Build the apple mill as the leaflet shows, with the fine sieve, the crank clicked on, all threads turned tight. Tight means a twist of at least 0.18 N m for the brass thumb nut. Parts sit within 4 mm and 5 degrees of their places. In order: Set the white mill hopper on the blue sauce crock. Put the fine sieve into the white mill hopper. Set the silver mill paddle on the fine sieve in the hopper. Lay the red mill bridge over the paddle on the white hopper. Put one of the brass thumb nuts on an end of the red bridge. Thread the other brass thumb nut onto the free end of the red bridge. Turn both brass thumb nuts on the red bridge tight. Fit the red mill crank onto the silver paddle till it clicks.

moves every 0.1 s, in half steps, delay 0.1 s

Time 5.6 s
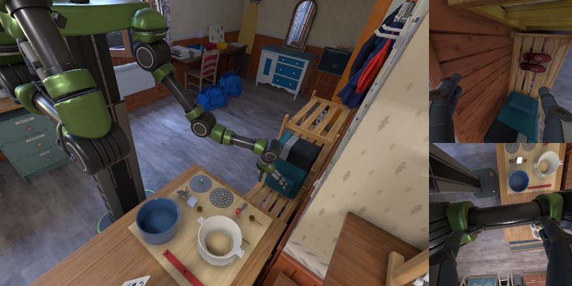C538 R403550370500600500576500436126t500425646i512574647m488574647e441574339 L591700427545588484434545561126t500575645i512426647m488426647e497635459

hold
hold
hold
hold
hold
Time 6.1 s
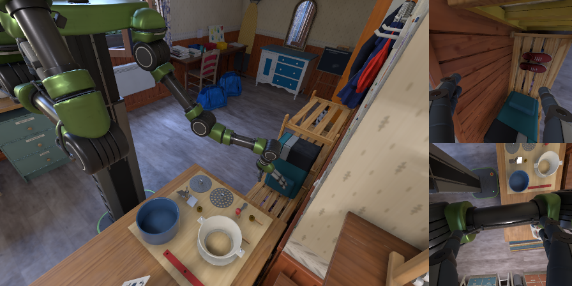C538 R404550369499600500576501436126t500425646i512574647m488574647e441574339 L591701427545588484434545561126t500575645i512426647m488426647e498634458

hold
hold
hold
hold
Rt500506500i500494500m500494500 L489480494498498500500t500494500i500506500m500506500
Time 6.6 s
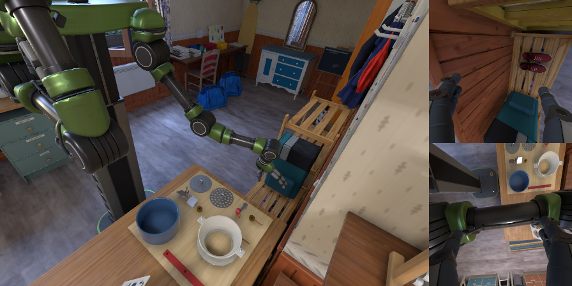C538 R404550370500600500576500436126t500425646i512574647m488574647e441574339 L591700427545588484434545561126t500575645i512426647m488426647e498634459

Rt500512500i500488500m500488500 L474460484496494497500t500488500i500512500m500512500
L444444458493486493500t500488500i500512500m500512500
Rt500511499i500490499m500490499 L416440433488478488500t500489500i500511500m500511500
Rt500511500i500489500m500489500 L389446410483470483500t500489500i500511500m500511500
Rt500511500i500489500m500489500 L375454398479468482500t500489500i500511500m500511500
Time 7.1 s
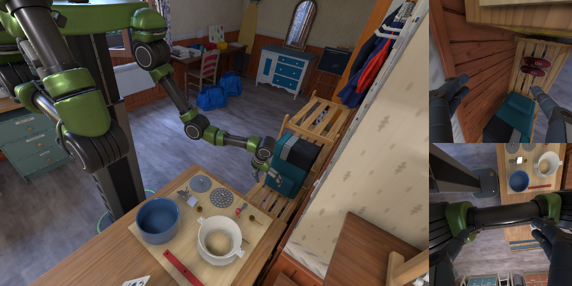C538 R404550370500600500576500436100t500441646i512558647m488558647e441574339 L579690417552584484431553550101t500560646i512442647m488442647e486642458

Rt500512500i500488500m500488500 L366460392479468480500t500489500i500511500m500511500
Rt500511500i500489500m500489500 L366464392477468480500t500489500i500511500m500511500
Rt500511500i500489500m500489500 L366466392481468483500t500489500i500511500m500511500
Rt500512500i500488500m500488500 L366466392484470487500t500489500i500511500m500511500
Rt500512500i500488500m500488500 L366466390488470490500t500489500i500512500m500512500
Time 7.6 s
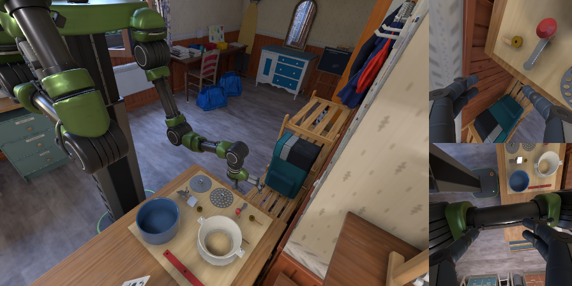C538 R403550370500600500576500436067t500457646i512542647m488542647e441574340 L551682394566574487430567524068t500543646i512458647m488458647e466650456

Rt500512500i500488500m500488500 L366466390489472490500t500489500i500512500m500512500
Rt500512500i500488500m500488500 L368466393489472490500t500488500i500512500m500512500
Rt500505499i500496499m500496499 L368464393490472488500t500495499i500504499m500504499
Rt500520494i500485496m500485496 L368466393496472489500t500480494i500516496m500516496
Rt500504500i500495500m500495500 L368466391500472490500t500497499i500502499m500502499
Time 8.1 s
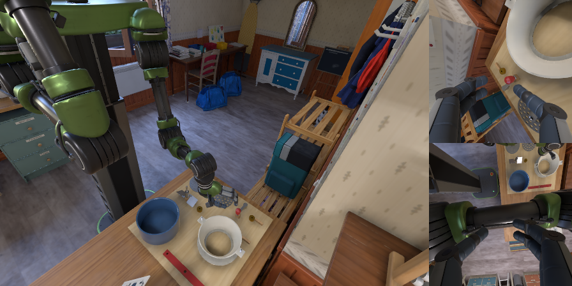C538 R403550370500600500576500436037t500473645i512528646m488528646e441574340 L524675371574567497433574505039t500528645i512472646m488472646e457649446

Rt500516495i500487497m500487497 L369470389500472488500t500482495i500514497m500514497
Rt500495503i500502502m500502502 L370478391498472486500t500505503i500498502m500498502
L381500403497474483500t500491498i500508499m500508499
Rt500492503i500505502m500505502 L398520420496478485500t500508503i500495502m500495502
L430536448498486489500
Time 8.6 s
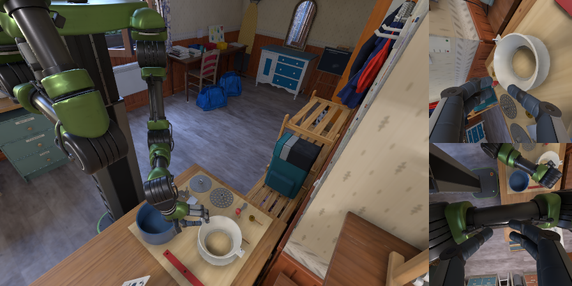C538 R403550369500600500576500436030t500476645i512523646m488523646e441574340 L498673349580559512442581492021t500518643i512481645m488481645e448640428

L460540471499492496500t500508502
L486530489
hold
hold
hold
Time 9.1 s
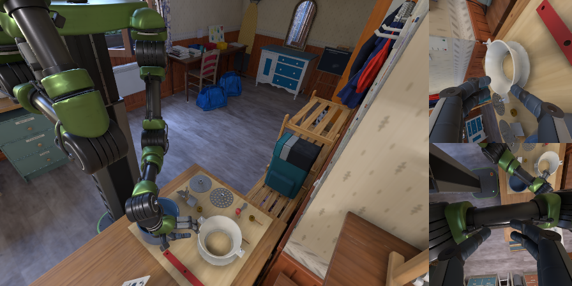C538 R403550369500600500576500436032t500475646i512524647m488524647e441574340 L493678345581557515444582490033t500526645i512476647m488476647e446638424

hold
hold
L499498504
R499498508 L501498506
hold
hold
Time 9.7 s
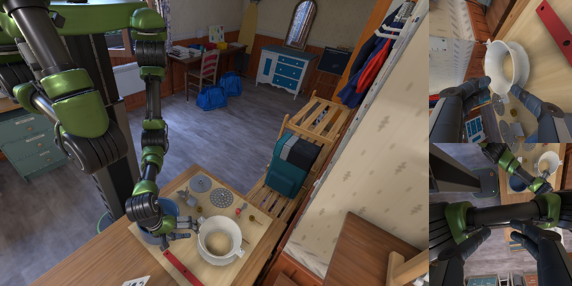C538 R403550370500600500576500436032t500475646i512524647m488524647e441574340 L493678345581557515444582490033t500526645i512476647m488476647e446638425

L499498504
hold
hold
L508516503500502500500
L515536505500504500500
L523554506
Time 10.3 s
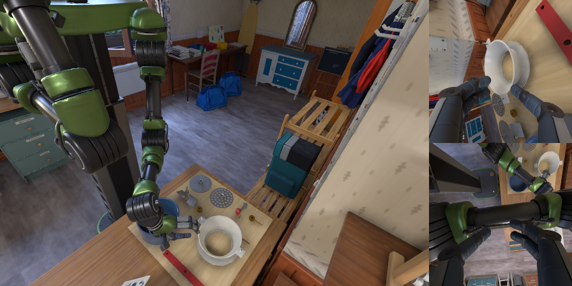C538 R403550370500600500576500436032t500475646i512524647m488524647e441574340 L494681345581557514443582491033t500526645i512476647m488476647e447638425

L525560506498504500500
L525560506498502500500
L523558506498500500500
L521548506500498500500
L517540505500496500500
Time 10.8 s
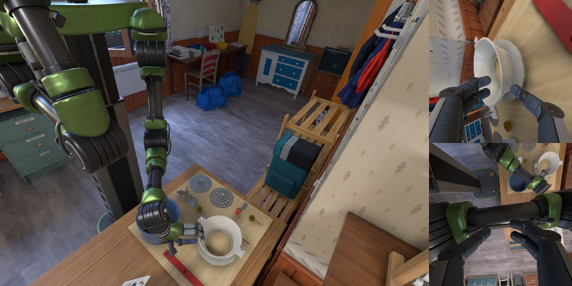C538 R403550370500600500576500436032t500475646i512524647m488524647e441574340 L499693346581557513444582491033t500526645i512476647m488476647e449638425

L511524506
hold
hold
hold
hold
Lt500495500i500505500m500505500
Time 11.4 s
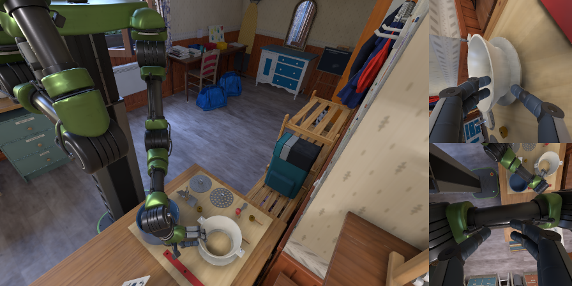C538 R403550370500600500576500436032t500475646i512524647m488524647e441574340 L500697346581557515444582490033t500526645i512476647m488476647e449638424

hold
L500498502500502500500i500505500m500505500
Lt500495500i500505500m500505500
Lt500495500i500505500m500505500
Li500505500m500505500
Lt500495500i500505500m500505500
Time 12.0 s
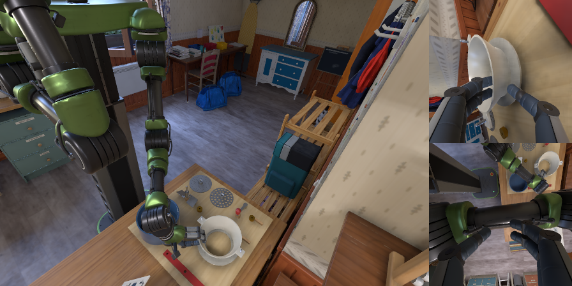C538 R403550370500600500576500436032t500475646i512524647m488524647e441574340 L500697346581557514444582491018t500518645i512483647m488483647e449638425

Lt500495500i500505500m500505500
Li500505500m500505500
Lt500495500i500505500m500505500
Lt500495500i500505500m500505500
Li500500499m500501500
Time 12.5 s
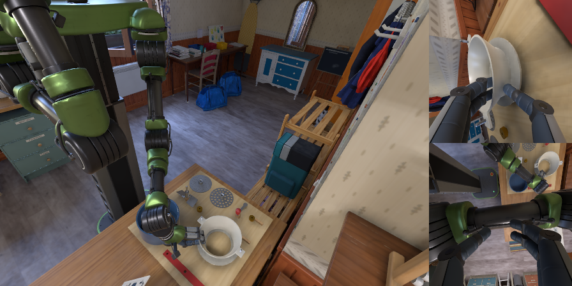C538 R403550370500600500576500436032t500475646i512524647m488524647e441574340 L500697346581557514444582490006t500512645i512489647m488489647e449638425

hold
Lt500485492i500514494m500514494
Lt500470480i500527486m500527485
L500494502t500462468i500536478m500536477
L500476502t500464470
L497452504t500466472
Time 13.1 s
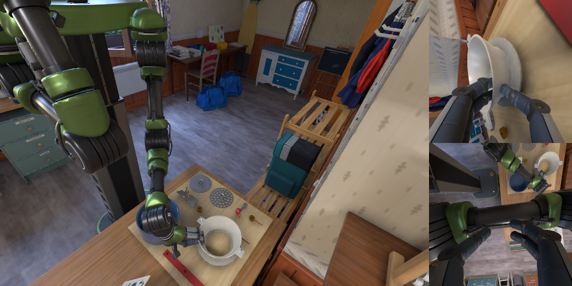C538 R403550370500600500576500436032t500475646i512524647m488524647e441574340 L500697346581557514443582491000t500505642i512491646m488491646e449638425

L487422514498508500500t500467474i500535478
L476402524498518498500t500467475i500536477
L461404538500530498500
L454418547500540498500
L449440552500544498500
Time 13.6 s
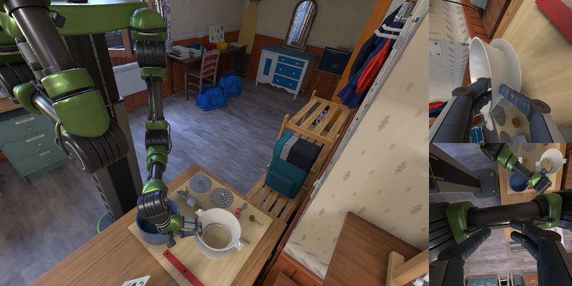C538 R403550370500600500576500436032t500475646i512524647m488524647e441574340 L496680350581558504442581497000t500505642i512490647m488492646e446645435

L447456552501546496500
L447470550501546496500
L449478550501546496500
L449482550500546498500t500468476i500537476m500534477
L449484550500546498500
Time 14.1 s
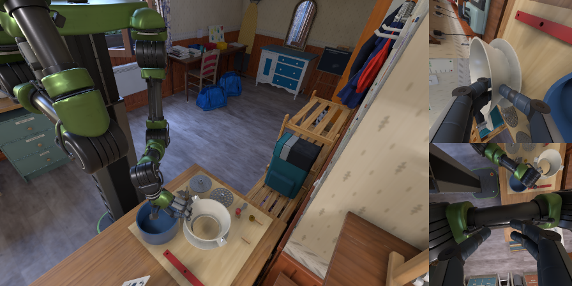C538 R403550370500600500576500436032t500475646i512524647m488524647e441574340 L485673359578558476445582517000t500505642i512490647m488492646e442654454

L449486550498546498500
L449488550498546498500
L451488551498546498500
L451488549500546498500
L451488549500546498500
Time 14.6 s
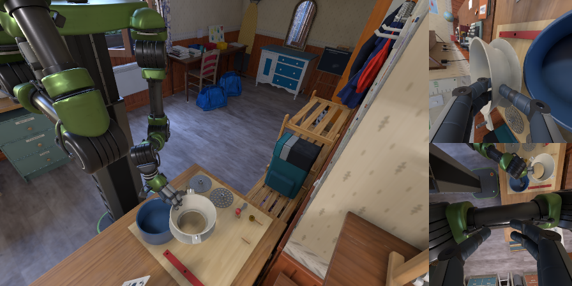C538 R403550370500600500576500436032t500475646i512524647m488524647e441574340 L474670369565558450453582534000t500505642i512490647m488492646e440658472

L452490547498546498500
L454490547498548498500t500469477i500537475m500535476
L454492545498548498500
L454492545498546498500
L454494545498546498500
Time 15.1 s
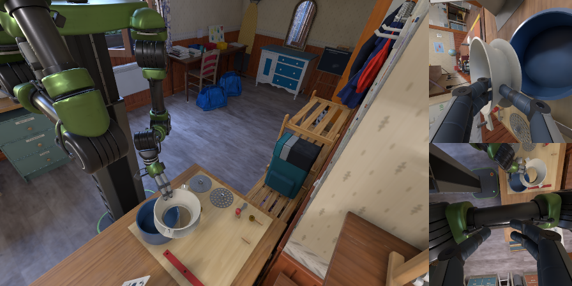C538 R403550370500600500576500436032t500475646i512524647m488524647e441574340 L464669378544558431469582548000t500505642i512490646m488492646e438658488

L456498543498546500500
L458502542498546500500
L464510534498538500500
L471516526498528500500
L483514515498516498500
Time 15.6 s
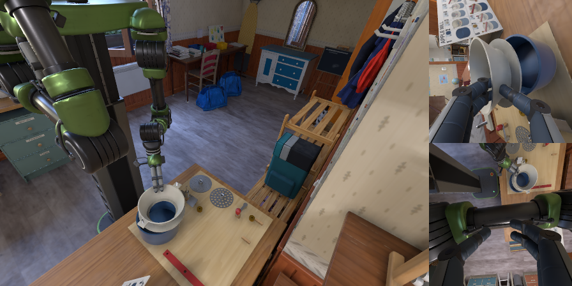C538 R403550370500600500576500436032t500475646i512524647m488524647e441574340 L454670386520557421485582555000t500505642i512490646m488492646e437657500

L492508509
Lt500469478
L497498504498500500500
L498498502
hold
L500502502494504497500
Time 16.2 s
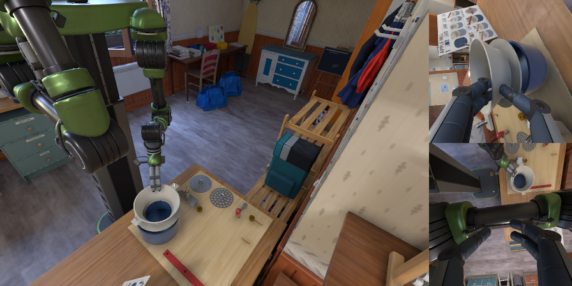C538 R403550370500600500576500436032t500475646i512524647m488524647e441574340 L453671388517557420488582556000t500505642i512490646m488492646e437656502

L500508500491510494500
L500520500491512494500
L500530500493510495500t500469479i500537474m500535475
L498536502
L497534504
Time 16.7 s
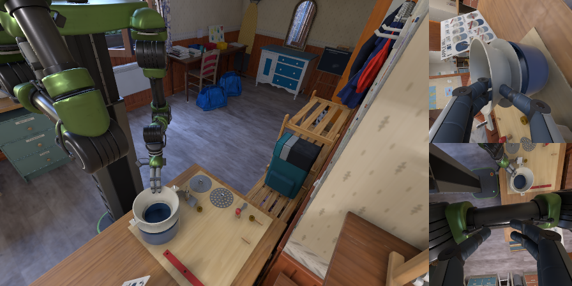C538 R403550370500600500576500436032t500475646i512524647m488524647e441574340 L453675387513554417494584553000t500505642i512490646m488492646e436656506

L498524502
hold
hold
hold
Lt500470480i500538473
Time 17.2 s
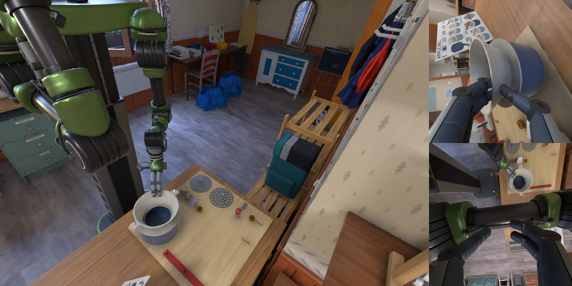C538 R403550370500600500576500436032t500475646i512524647m488524647e441574340 L453679387513553416495584553000t500505642i512490646m488492646e436655507

hold
L500500502500500500500t500484491i500521489m500520489
Lt500499500i500501500m500501500
Lt500502500i500499500m500499500
Lt500502500i500497500m500497500
Lt500503500i500497499m500497499
Lt500510501i500492499m500491499
